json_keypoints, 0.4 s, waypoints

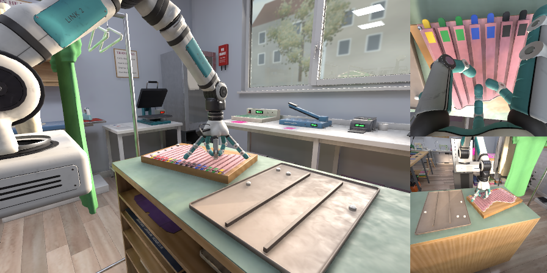R 624 69 53, 0 1 -100, 67 74 0, 27, tips 0 -22 132, 113 -37 129, 13 18 132, -12 17 133, -113 -37 129. Base. Camera 108 -492 299, 62 75 -21, 77 -64 -2
{"arm": {"points": [624.7, 68.5, 172.8, 608.6, 51.9, 52.7, 640.2, 86.7, 52.9], "thumb": [0.0, -21.6, 132.4], "index": [112.8, -36.9, 129.1], "middle": [12.8, 17.6, 132.4], "ring": [-12.4, 17.3, 132.7], "little": [-112.9, -36.6, 129.2]}, "base": [0.0, 0.0, 0.000]}

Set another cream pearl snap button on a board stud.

{"arm": {"points": [619.0, -54.1, 168.1, 597.0, -64.9, 48.2, 639.5, -43.5, 48.0], "thumb": [0.0, -21.7, 132.4], "index": [112.8, -36.7, 129.4], "middle": [13.0, 17.7, 132.3], "ring": [-12.4, 17.0, 132.6], "little": [-112.6, -36.6, 129.4]}, "base": [0.0, 0.1, 0.000]}
